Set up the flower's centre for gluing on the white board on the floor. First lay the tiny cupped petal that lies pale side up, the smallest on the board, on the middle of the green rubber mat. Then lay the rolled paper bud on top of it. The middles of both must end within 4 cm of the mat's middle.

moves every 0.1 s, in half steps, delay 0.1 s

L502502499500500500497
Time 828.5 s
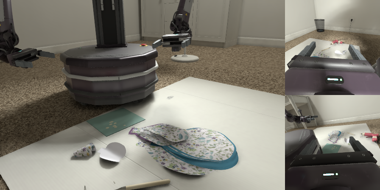C521 R400544467593507464463511408110e344458522 L525533463457507410410507544110e567456552

L498504494504498502500
L492506488508496504492
L486510480513494508500
L482514471519490514493
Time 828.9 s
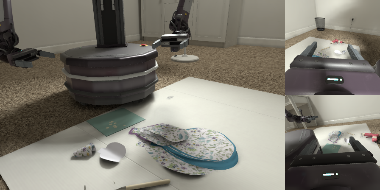C521 R399544467593507464463511408110e344458522 L524533462459510409409503542102e567456552

L476516465523488516500
L474518462527486515472
L473518460530486518500
L472518459528486520479
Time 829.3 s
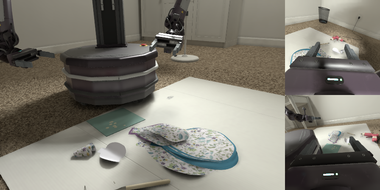C521 R399544467593507464463511408110e344458522 L518537454466522409406485531074e567457551

L471518462529486517500
L471518462529486517493
L471520462529486517500
L471518462530486518493
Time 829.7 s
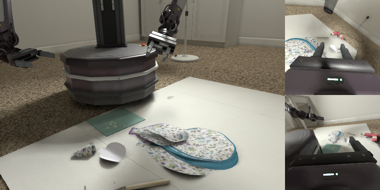C521 R399544467593507464463511408110e344458522 L512540445472537412407466516053e565460548

L472518463528486520500
L471518462527486518493
L471518462529486517500
L469518463529486517493
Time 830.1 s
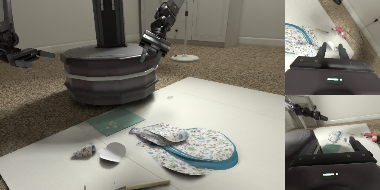C521 R399544467593507464463511408110e344458522 L505544436475552418412452497039e561465544

L469518463529486517500
L471518464530486518494
L471518464528486520500
L469516463527486518500
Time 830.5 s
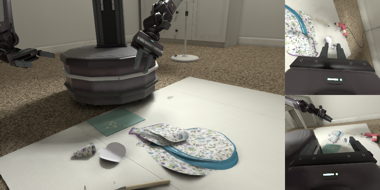C521 R399544467593507464463511408110e344458522 L498548428475566429421444476026e555471537

L468516464529486517500
L468516464529486517500
L469516466529486517500
L471516464528486520497
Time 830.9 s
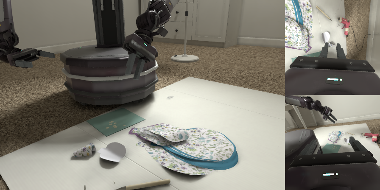C521 R399544467593507464463511408110e344458522 L491551420473576441433441455026e547476527

L472516466527488518500
L471514469525488515500
L476510475520490511497
L484508484514494510500
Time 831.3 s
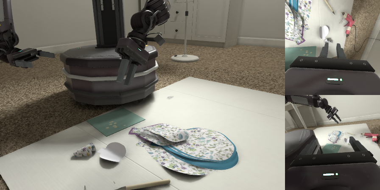C521 R399544467593507464463511408110e344458522 L484554413468583454445444438025e537479516

L493506490
L499502496501498502500
L500502500
hold
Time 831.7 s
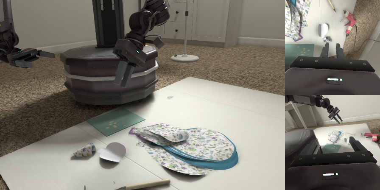C521 R399544467593507464463511408110e344458522 L483555411467584457449445434023e533479512

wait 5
L502504499
hold
hold
hold
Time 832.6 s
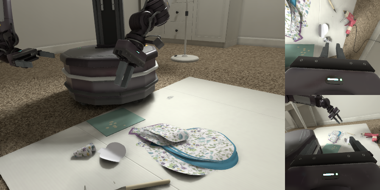C521 R399544467593507464463511408110e344458522 L483555411467584457449445434023e533479512

R502504499 L500504500
R502514499e503514501 L500514500e496514501
R502526499e500528500 L502528499e496528501
R500536500e500538500 L500538500e497538499
R500544500e504546499 L500546500e496540498
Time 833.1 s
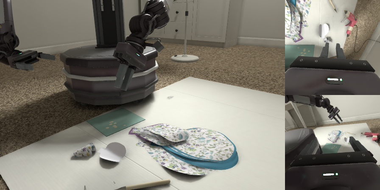C521 R400548467593507464463511408110e344462522 L483558411467584457449445434023e533482512

R500550500e511550498 L500552500e495540496
R502544499e508546497 L500546500e498538497
R502540499e502542499 L502540499e499538498
R500540500e500542500 L502540499e499540498
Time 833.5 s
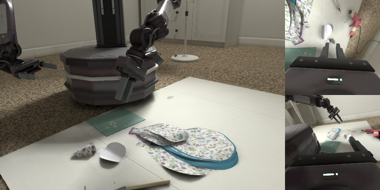C521 R400558467593507464463511408110e345472522 L483569411467584457449445434023e532491511

R500540500e500542500 L500542500e499540498
R500538500e500540500 L500540500e500540500
R500536500e500540500 L500538500e500540500
R500538500e500540500 L501540502e500540500
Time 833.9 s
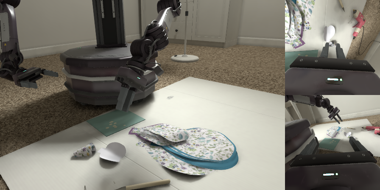C521 R400567467593507464463511408110e345480522 L483577411467584456449445434023e532500511

R502538499e500540500 L501542502e499540498
R502540499e503542501 L502542499e499540498
R500540500e503542501 L500542500e499540498
R500540500e502542499 L500540500e499538498
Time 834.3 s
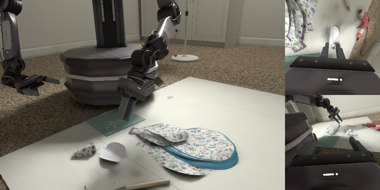C521 R400575467593507464463511408110e345489522 L483586411467584457449445434023e532509511

R500538500e502540499 L500540500e499538498
R500534500e498538501 L500536500e501538497
R500526500e491530504 L500526500e503538501
R500514500e492518503 L502516499e501526502
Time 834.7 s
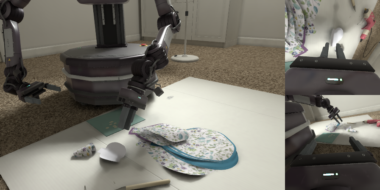C521 R400584467593507464463511408110e345498522 L483595411467584457449445434023e532517511

hold
hold
hold
hold
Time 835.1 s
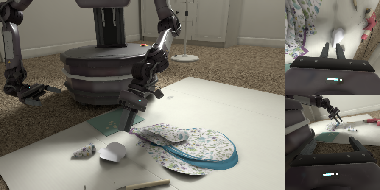C521 R399585467593507464463511408110e344499522 L483596411467584457449445434023e532521512

hold
R502502499 L494510495
L488522489503502501500
L484530484
L485534481
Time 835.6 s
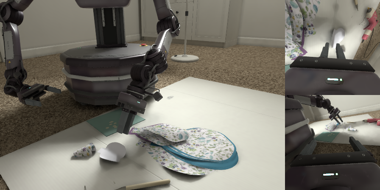C521 R400585467593507464463511408110e344500522 L482598410466584457448446434023e531520510

L486534483
L490530485
L489526488
L493520490
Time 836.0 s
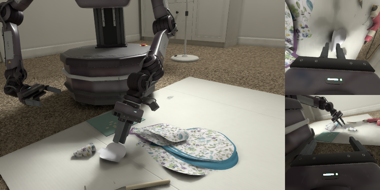C521 R400585467593507464463511408110e344500522 L478605406466584458448446434023e526519503

L497512495
hold
hold
L498502501500500500477
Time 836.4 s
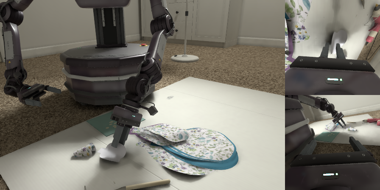C521 R400585467593507464463511408110e344500522 L477608405466584458448446434023e524519500

hold
hold
hold
hold
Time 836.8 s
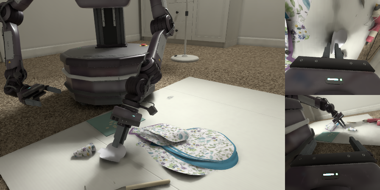C521 R400585467593507464463511408110e344500522 L477608405466584458448446434006e524519501

hold
hold
L502492499
L501478502
L499460503
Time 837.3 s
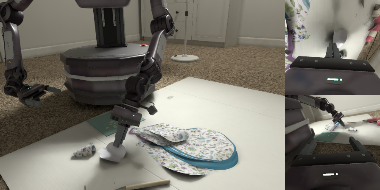C521 R400585467593507464463511408110e344500522 L477607405466584458448446434001e524519501

L499448506
L497448517
L495456525
L494470523
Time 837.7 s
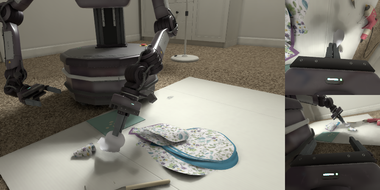C521 R400585467593507464463511408110e344500522 L477596407466584458448446434001e529520506

L497482517e503506522
L497492509
hold
L500502500
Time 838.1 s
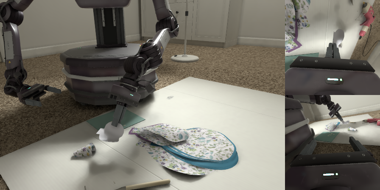C521 R400585467593507464463511408110e344500522 L476591411466584458448446434001e530521511

hold
L501502502
L501502516500502500500
L499502534500506500500
L501502558500512500500
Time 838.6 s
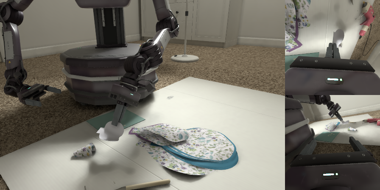C521 R400585467593507464463511408110e344500522 L476591413466584458448446434001e531521512

L502500577500516500500
L500500592499518503500
L500500599501520502500e538490569
L501500604500522500500e537486567
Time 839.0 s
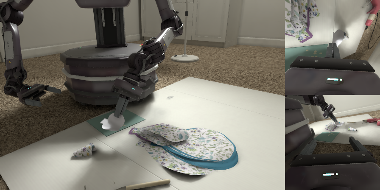C521 R400585467593507464463511408110e344500522 L476590429461584461441445441001e538521524

L502502601500522500500
L501510597500520500500
L500518588500518500500
L502538562501512502500
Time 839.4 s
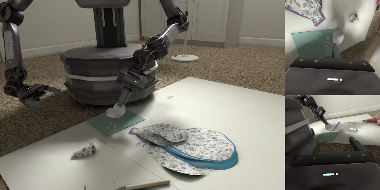C521 R400585467593507464463511408110e344500522 L477591452456584468432446451001e547517538

L502558535501506502500
L501560516500504500500
L499550503e481510496
L501538497
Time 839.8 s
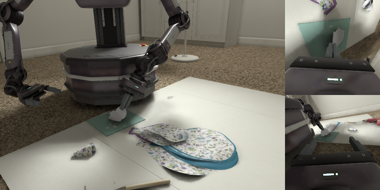C521 R400585467593507464463511408110e344500522 L477601461453584471429445456001e548516541

L500530500500500500520
L500516500
hold
hold
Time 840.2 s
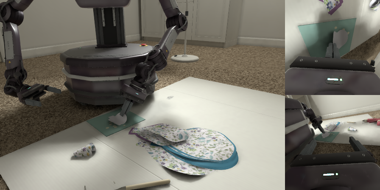C521 R400585467593507464463511408110e344500522 L477607461453584471429445456001e545517540

hold
hold
L500502500
hold
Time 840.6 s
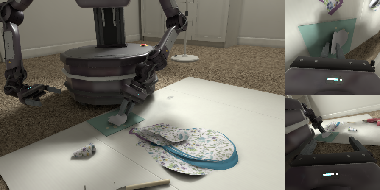C521 R400585467593507464463511408110e344500522 L477607461453584471429445456021e546517540

hold
L508488504
L515470507
L507448493498506497500
L497436475493512493503
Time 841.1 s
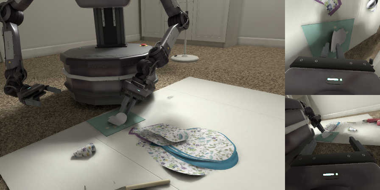C521 R400585467593507464463511408110e344500522 L479602462454584471428446456021e548516541

L487448460488520489500
L480472458485526486514
L478486454484530487500
L480498458485530486513
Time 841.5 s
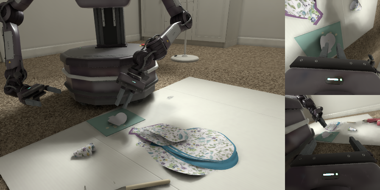C521 R400585467593507464463511408110e344500522 L475592453456585470418449475033e550515536

L483504461484528484500
L483504461483528485503e486508461
L483506461484530487500e486506461
L484506463484530487503
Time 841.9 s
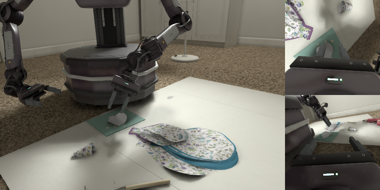C521 R400585467593507464463511408110e344500522 L471593444459586469409458501041e548517526

L484506463483528485500
L483506461484528484503
L483506461484528484500
L483506461484528487503
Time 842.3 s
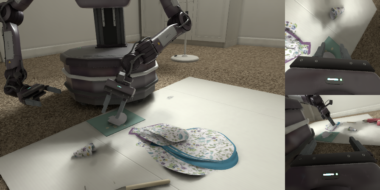C521 R400585467593507464463511408110e344500522 L467594435462586467408470526047e545517516

L483506461484528487500
L483504461483528485500
L483504461484530484500
L483506461485530486504
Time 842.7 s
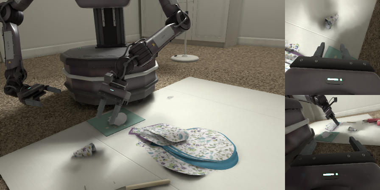C521 R400585467593507464463511408110e344500522 L463595427464586464414485549050e542516506

L483506461484528487500
L481506462483528485500
L483506461483528485500
L483504461484528487500
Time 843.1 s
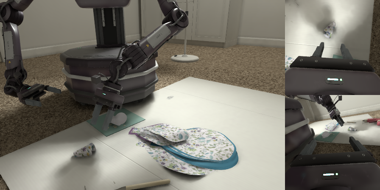C521 R400585467593507464463511408110e344500522 L459596418466585461427502568054e537513497

L485504464485526486500
L486504469486524487500
L491504477492516491500
L494502485494510495500
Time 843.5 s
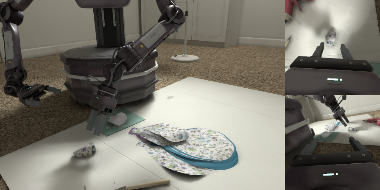C521 R400585467593507464463511408110e344500522 L456597410466584458442517580054e532510489

L497502492496506498500
hold
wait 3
L498502501
hold
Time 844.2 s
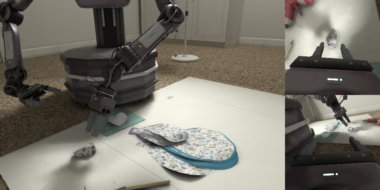C521 R400585467593507464463511408110e344500522 L455597409466584457446520582054e531510487

hold
hold
L497512495500502500500
L490522490500506500500
L487530485500508500500
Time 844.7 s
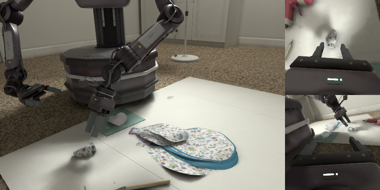C521 R400585467593507464463511408110e344500522 L455598409466584457446520582054e530510487

L486534480501508502500
L488532482e454488476
L488528486500502500500e458488478
L490524490e460490484
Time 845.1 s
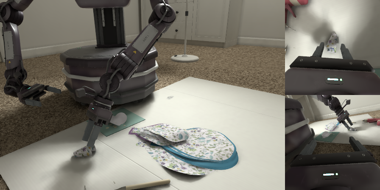C521 R400585467593507464463511408110e344500522 L452605405463584460450519585054e521508482

L492520491e463492489
hold
L499504498
hold
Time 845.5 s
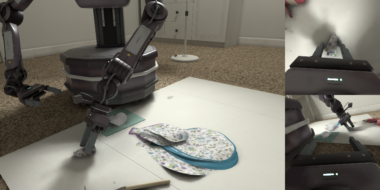C521 R400586467593507464463511408110e344500522 L450608403463584460451519585054e514507480

L500500500500500500474
hold
hold
L500502500
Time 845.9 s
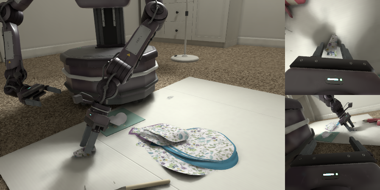C521 R400585467593507464463511408110e344500522 L450608403464584459451520585046e514507480

hold
L500502500500500500497
hold
hold
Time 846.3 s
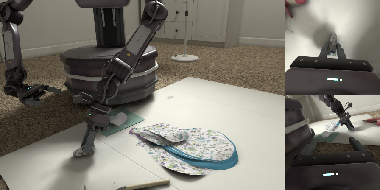C521 R400585467593507464463511408110e344500522 L450608403464584459451520585027e514507480

hold
L500492500
L501478502
L501458502
L502448506
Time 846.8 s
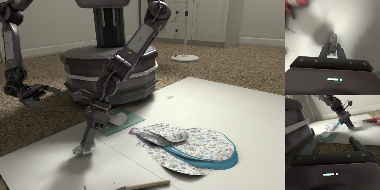C521 R400586467593507464463511408110e344500522 L450606403464584459451520585027e517506480

L506448515
L508454526
L507468524
L504480517
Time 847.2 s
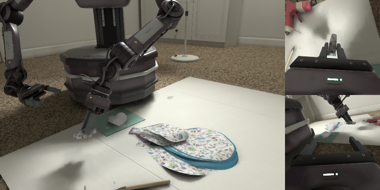C521 R400585467593507464463511408110e344500522 L452593407464584459451520585027e529505481

L503492508
hold
hold
hold
L504502512500506500500
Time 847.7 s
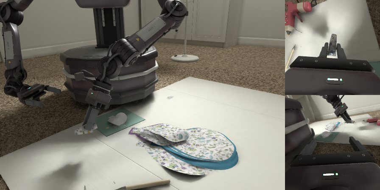C521 R400585467593507464463511408110e344500522 L452591409464584459451520585027e533505482

L509500528500512500500
L516500545502522499500
L520498561503530501500
L524498571501534502500
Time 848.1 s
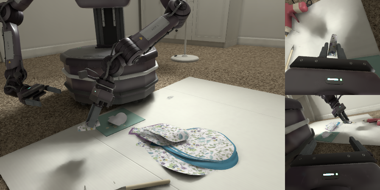C521 R400585467593507464463511408110e344500522 L454591415460584463459520589027e538504483

L527498574500536500500
L528498576500536500500e550486524
L528498576501536502500
L529500577501536502500
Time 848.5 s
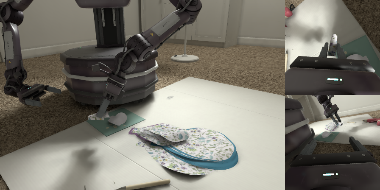C521 R400585467593507464463511408110e344500522 L460590431452584475484520597027e550501488

L528498576500538500500
L529502577500538500500
L528512573503534501500
L523534557503528501500
